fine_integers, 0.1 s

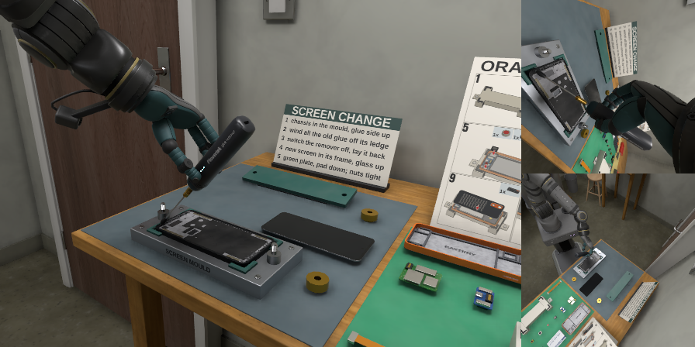R 440 136 128, 22 -52 -82, 92 39 0, 21, tips 12 22 104, 19 55 105, 5 55 105. Base. Camera 255 -271 286, 52 78 -34, 83 -55 2
44038,13630,12775,14420,21674,-4493,2079,1161,2163,10419,1939,5483,10453,543,5522,10536,0,0,0

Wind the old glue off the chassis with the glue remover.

44308,13750,12848,14416,21664,-4497,594,1276,3852,9927,1853,4769,10242,494,4627,10152,15,-5,0
